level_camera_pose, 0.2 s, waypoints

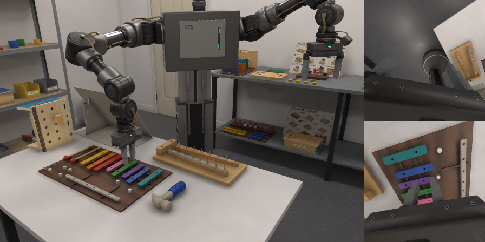R -218 537 996, 0 100 0, -59 0 -81, 27. L 498 242 1049, 0 100 0, -99 0 -14, 110. Base. Camera 643, -1 36 93, 100 3 0
R446634499500600500441500419027 L625561512500600500401500486110 B500500500

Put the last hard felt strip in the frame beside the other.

R431634494500600499442499418027
